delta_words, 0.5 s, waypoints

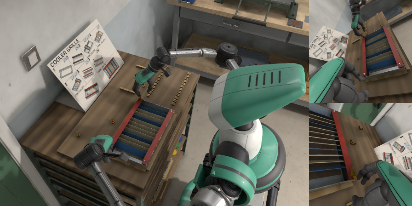R -42 999 947, 0 100 0, -92 0 -38, 34, tips 15 23 124, 24 75 126, 6 70 125, -10 40 66, -21 39 60. L -157 880 512, 2 100 5, -8 6 -100, 12, tips 15 -28 124, 15 -66 126, 7 -44 74, -10 -40 66, -21 -39 60. Base. Camera 1080, 1 75 66, 100 -1 0

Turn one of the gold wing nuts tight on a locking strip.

R right 1 up 16 near 36 ccw 6 close 3t500500500i500494500m500500500r500500500l500500500 L right 1 open 1t500500500i500500500m500500500r500500500l500500500
